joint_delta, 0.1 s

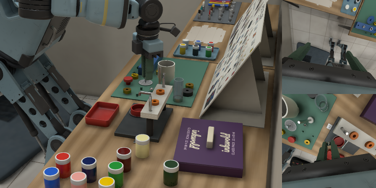R joints 135 60 -112 95 -82 82 -8, 526 -383 116, 0 0 -100, 66 -75 0, 13. L joints 152 54 -81 119 127 -110 74, 353 238 356, 0 0 -100, 0 -100 0, 110. Torso joints 386. Camera 849 -1649 703, -23 86 -45, 96 26 1

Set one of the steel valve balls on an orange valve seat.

R514500491425516514231497 L502499501499501498500500 T499
